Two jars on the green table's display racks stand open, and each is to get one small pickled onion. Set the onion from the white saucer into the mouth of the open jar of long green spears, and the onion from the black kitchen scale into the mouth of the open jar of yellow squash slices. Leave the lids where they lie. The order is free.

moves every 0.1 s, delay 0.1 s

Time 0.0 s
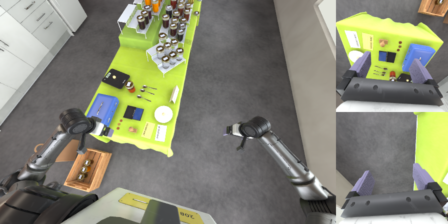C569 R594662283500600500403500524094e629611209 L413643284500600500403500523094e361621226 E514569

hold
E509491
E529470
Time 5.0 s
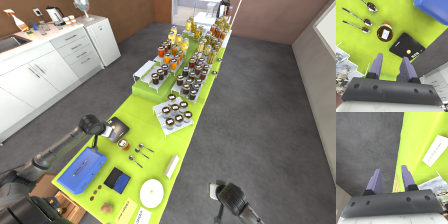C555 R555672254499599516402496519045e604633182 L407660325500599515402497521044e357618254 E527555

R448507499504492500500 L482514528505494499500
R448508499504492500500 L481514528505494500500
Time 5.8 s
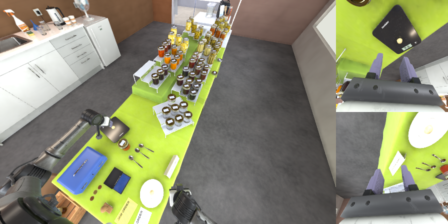C555 R509679253495596528400496495045e577651194 L391673350497596528400497500044e363624261 E527555

R449510498505492500500 L483520525505493500500
R450513498504492500500e466508512 L485523522505493499500
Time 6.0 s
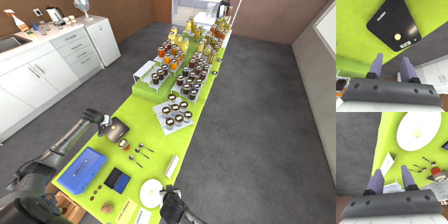C555 R497680253493595531401497489045e568654197 L387676356495595531400497495044e366626264 E527555

R454522499504492500500e471506510 L488526519504493499500
R462531500504492500500e476504505 L490529516504494500500
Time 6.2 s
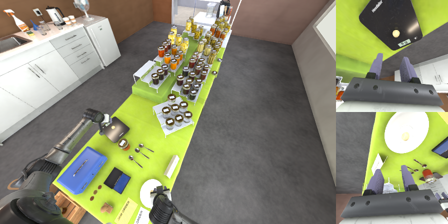C555 R486683252492594534402497483045e561656199 L383681361494594534401498489044e369628266 E527555

R475536499504492500500e486502500 L493532512505494500500
R487535499504493500500e495501499 L496534507505493500500
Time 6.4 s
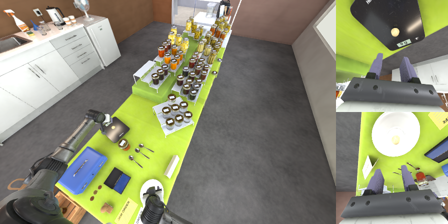C555 R477690253490593536403498477045e555657200 L381688365493593537401499484044e373630269 E527555

R495528499503495500500 L499528503503495500500
R499520500502497500500 L500519501502497500500
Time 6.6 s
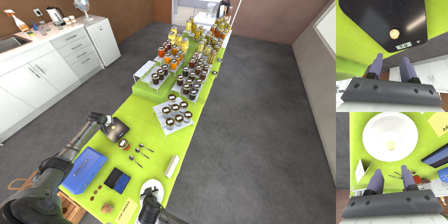C555 R473698252488591539404500471045e553657200 L380695367491591540402499479044e377634270 E527555

R500511500 L499510501
R500505500 L500505500
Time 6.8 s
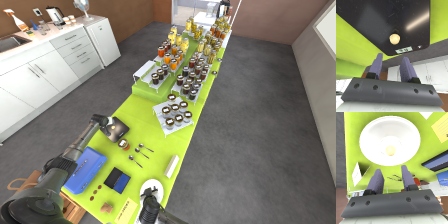C555 R473702252487591540405500469045e553657200 L380699367490591541403500477044e379635270 E527555

hold
hold
